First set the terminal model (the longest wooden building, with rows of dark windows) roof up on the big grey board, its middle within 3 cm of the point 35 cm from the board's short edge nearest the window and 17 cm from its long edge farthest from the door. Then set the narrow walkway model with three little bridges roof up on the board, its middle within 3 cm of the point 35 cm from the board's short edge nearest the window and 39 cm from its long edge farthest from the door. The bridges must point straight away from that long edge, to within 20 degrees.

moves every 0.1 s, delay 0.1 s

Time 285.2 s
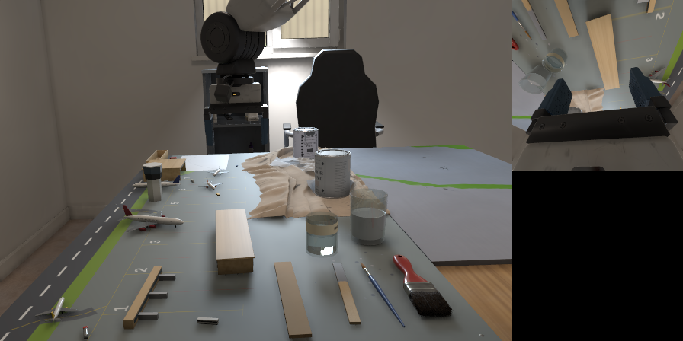C514 R487544472500600500400500498094e597410397

hold
R500505502
R499513506501500500500
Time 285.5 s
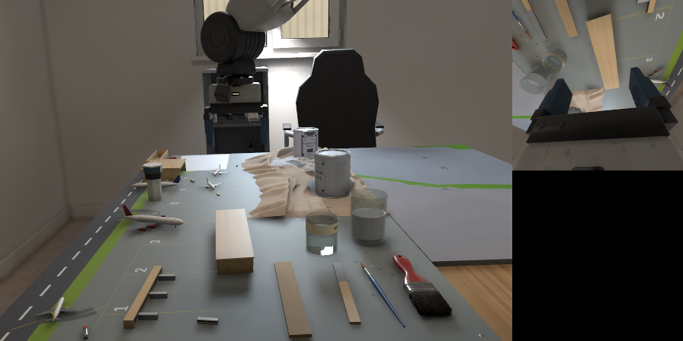C514 R487544472500600500400500498094e597410397

R497525511504499500500
R495535516506498500500
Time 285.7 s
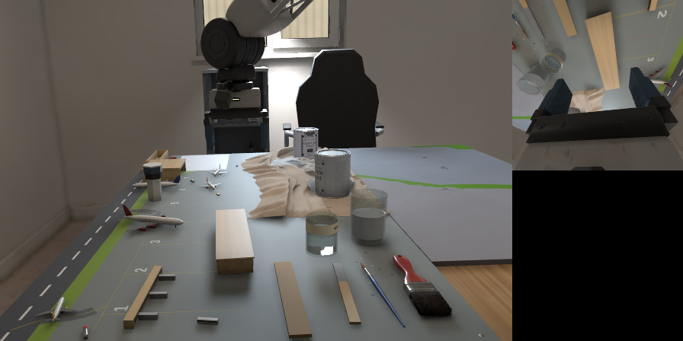C514 R487549474500600502400500497094e594412399

R495543520508498501500
R495548523510498501500
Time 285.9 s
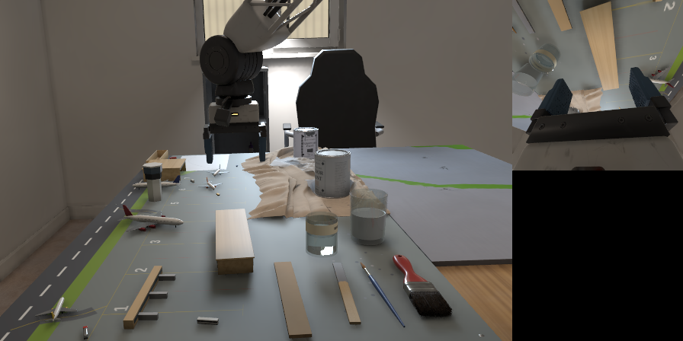C514 R486558478500600508400500496094e590416403

R494548523511497501500
R493549523510497501500
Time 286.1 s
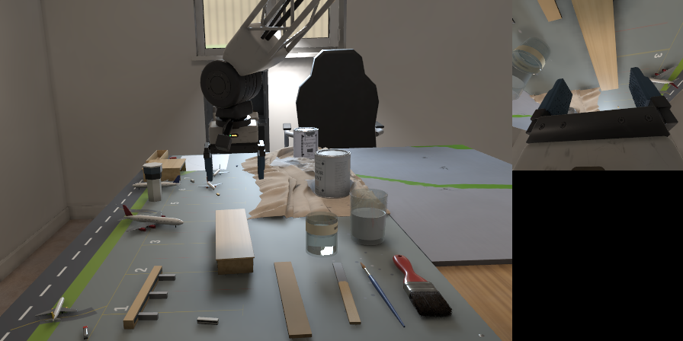C514 R485566482499599513400500495094e588418404

R494547522509498501500
R494546521507498501500
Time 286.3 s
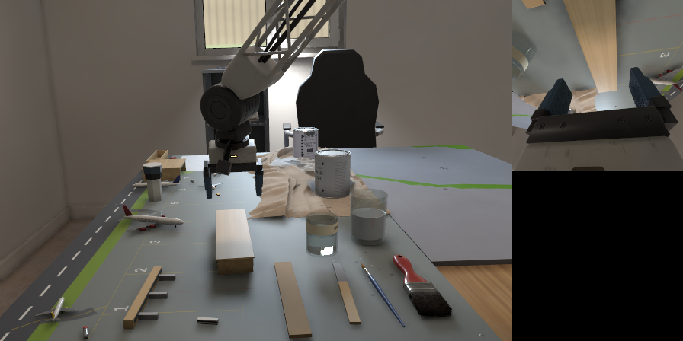C514 R483579488498598521400500492094e580426410

R495538517505499500500
R497528512
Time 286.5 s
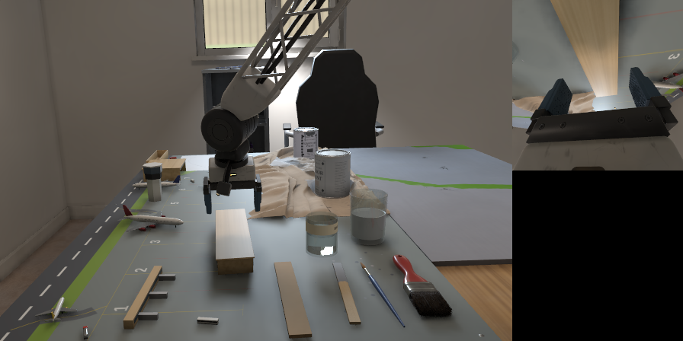C514 R482587492498597525400500491094e576431414

R498515506
hold
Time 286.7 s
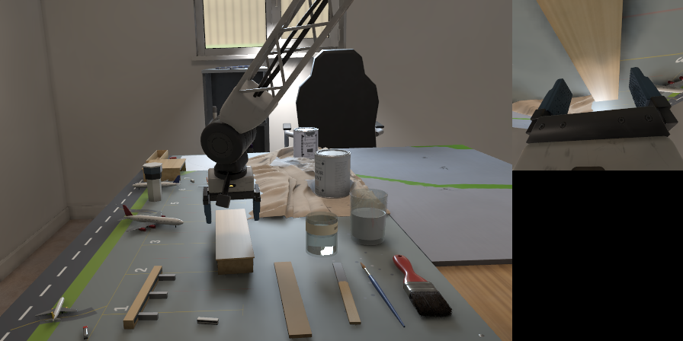C514 R482591493498597525400501491094e574434416

R499500501
hold
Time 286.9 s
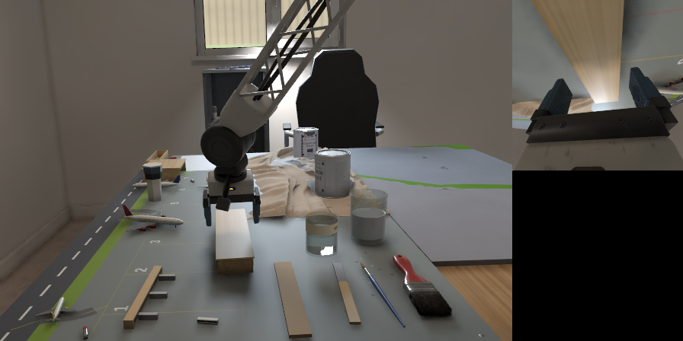C514 R482591494498597526400500491094e574434416

hold
R500505500
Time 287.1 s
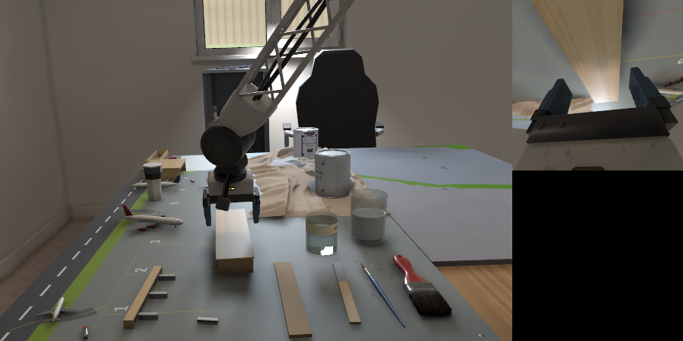C514 R482591494498597526400500491094e574434416

R501513500
R501519500
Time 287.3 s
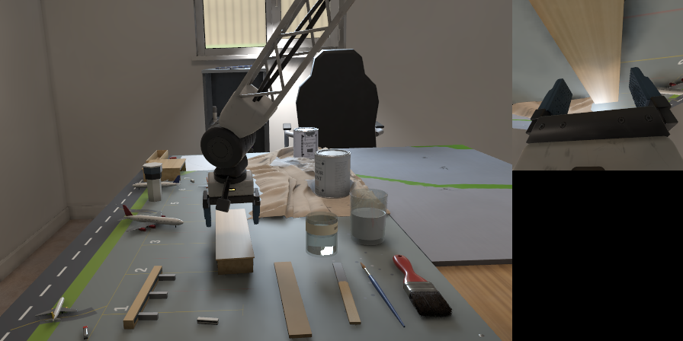C514 R482594494498597526400500491094e573435416

R500520500
R500518500
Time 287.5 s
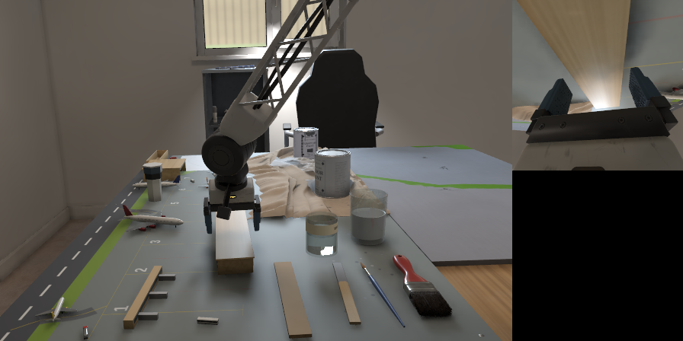C514 R482598494498597526400500491094e571437418

R500515500
R500509500
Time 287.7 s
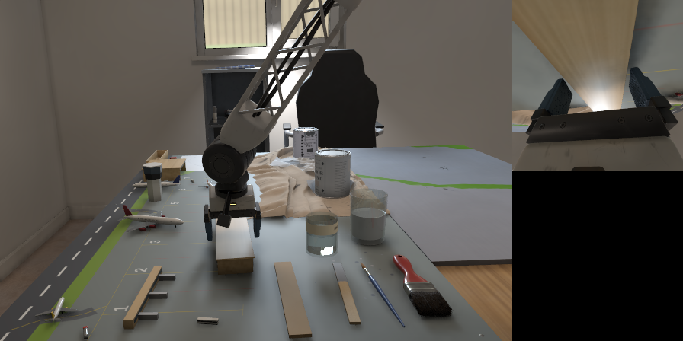C514 R482601494498597526400500491094e570439419

hold
hold
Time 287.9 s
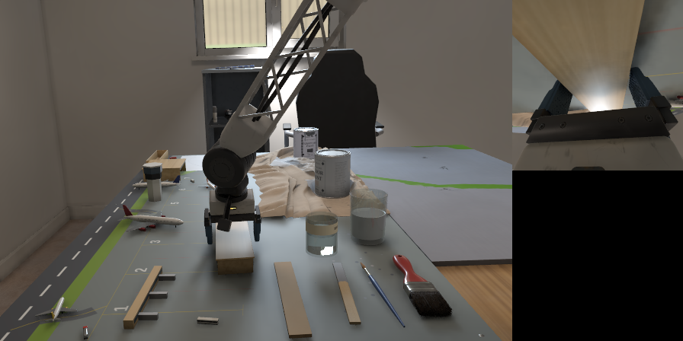C514 R482602494498597526400500491094e570440419

R500500500500499500460
R500500500500499500460
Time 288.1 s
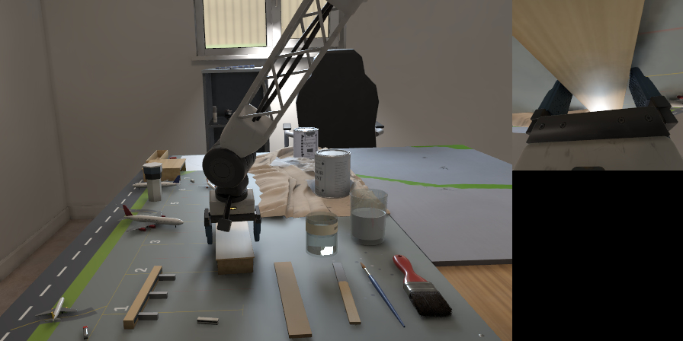C514 R482602494498597526400500491094e570440419

R500500500500500500460
hold
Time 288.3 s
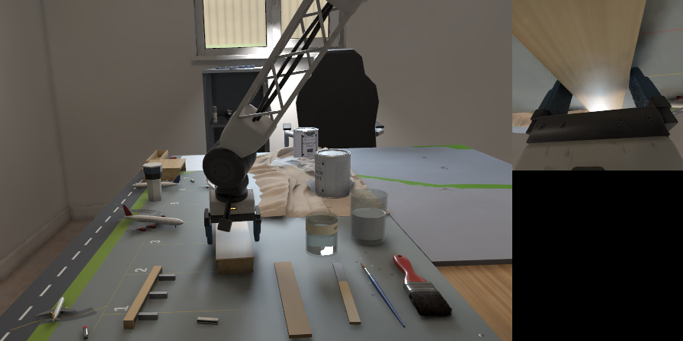C514 R482602494498597526400500491086e570440419

R500500500500500500460
R501500500500500500460
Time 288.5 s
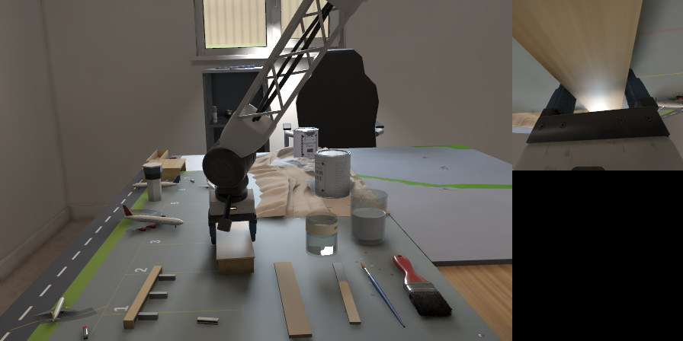C514 R482602494498597526400500491076e570440419

R501500500500500500490
R500496500500500500490
R500489500500500500490
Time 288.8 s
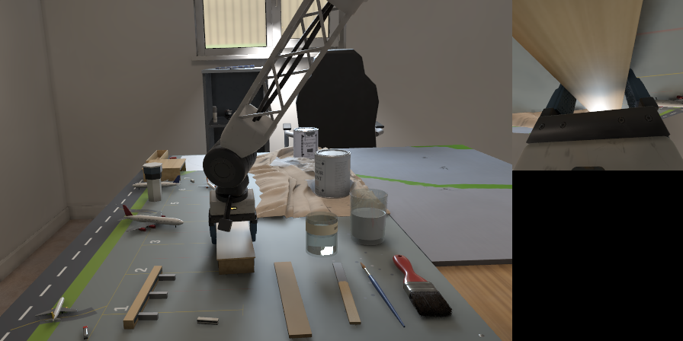C514 R482602494498597526400500491076e570440419

R500475500
R500461501
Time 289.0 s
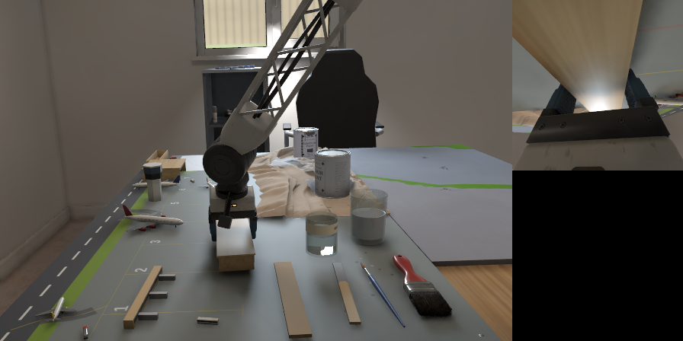C514 R482599494498597525400500491076e571439418

R499450501
R499446500
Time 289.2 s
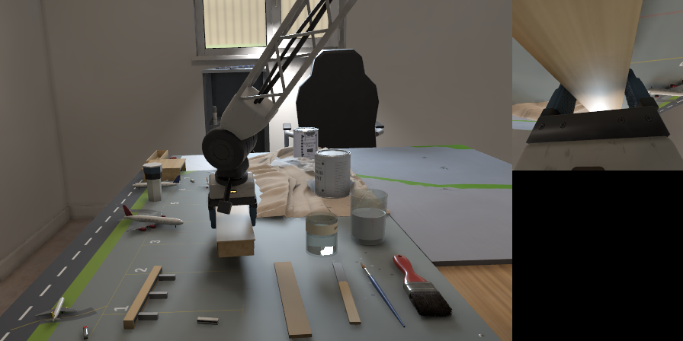C514 R482590494498597525400500491076e574435416

R499453500
R500466500
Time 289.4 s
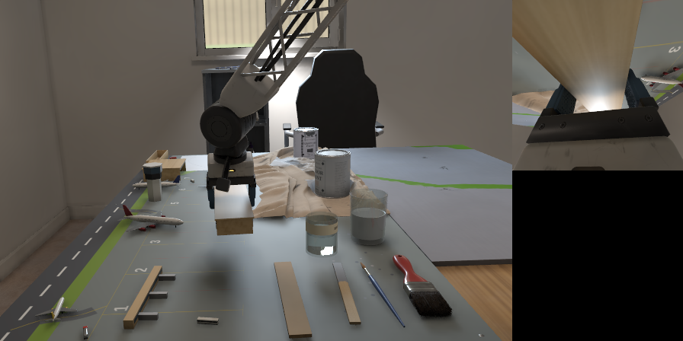C514 R482577494498597526400500491076e580427412

R500481500
R500492500
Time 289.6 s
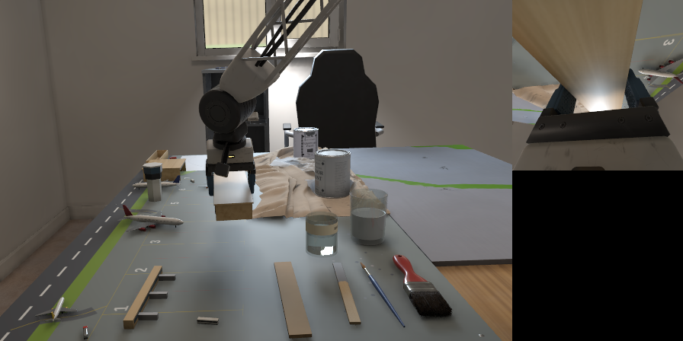C514 R482573494498597525400500491076e581426411

R500498500
hold
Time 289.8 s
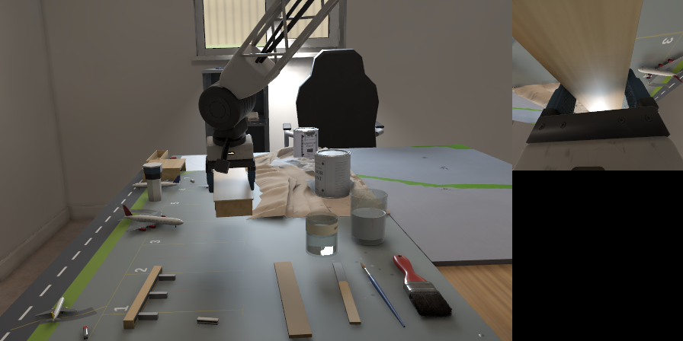C514 R482572494498597525400500491076e582425410

hold
R503495504
R507490510
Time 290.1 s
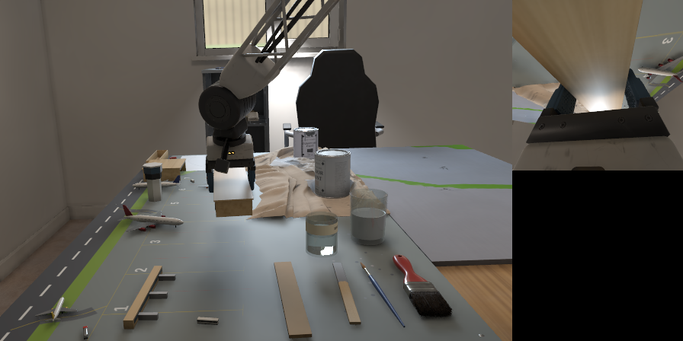C514 R482572494498597525400500491076e582425410

R514483519
R521477528
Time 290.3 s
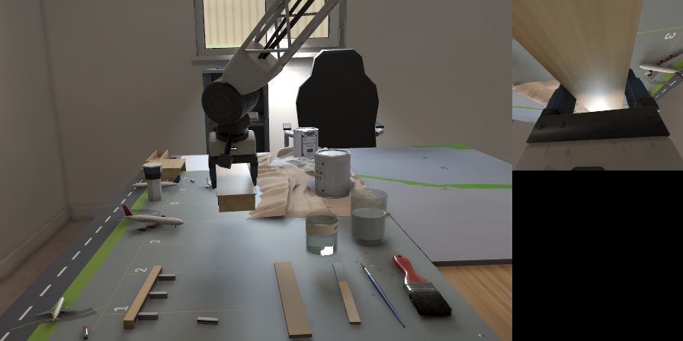C514 R484570497498597526400500491076e583425411

R527475536
R531479542
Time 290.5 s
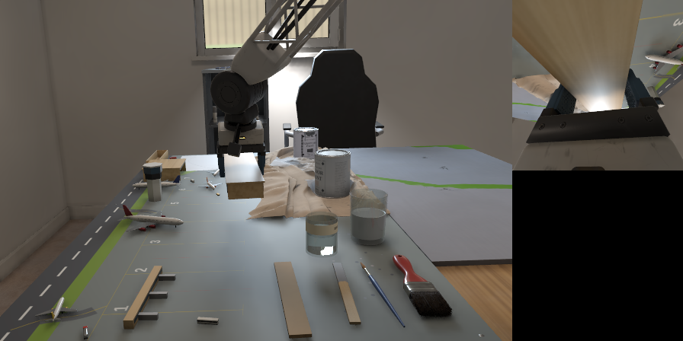C514 R491563505498597525400500491076e589422413

R532485544501501500500
R532489544
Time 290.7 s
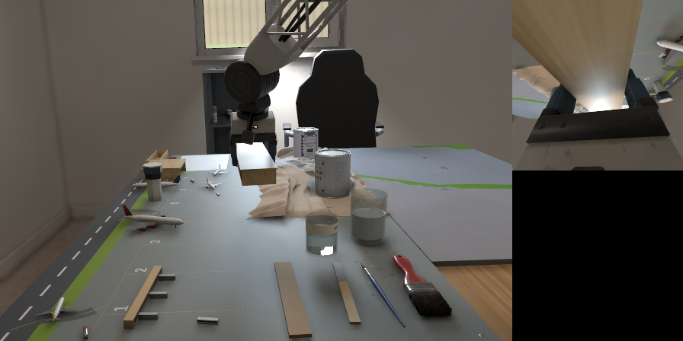C514 R497560515498597526400500491076e593421416

R533493545
R534497546
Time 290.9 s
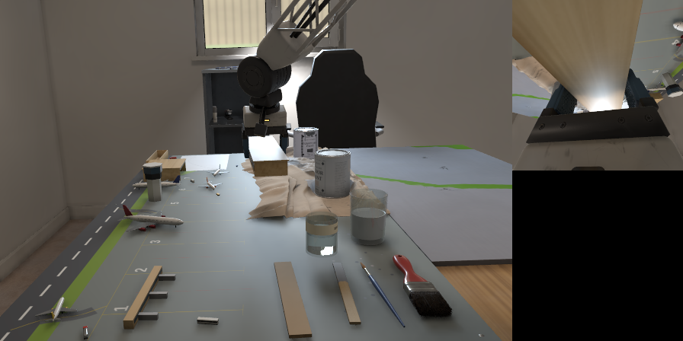C514 R503559522498597526400500492076e594421418

R534499545500501500500
R534500545
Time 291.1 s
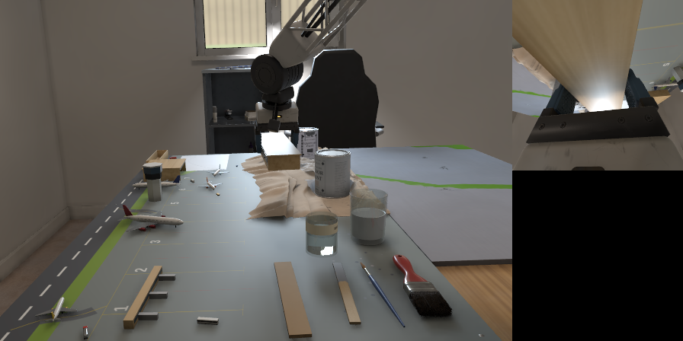C514 R512559534498597526400500492076e599422424

R534499546
R534499545
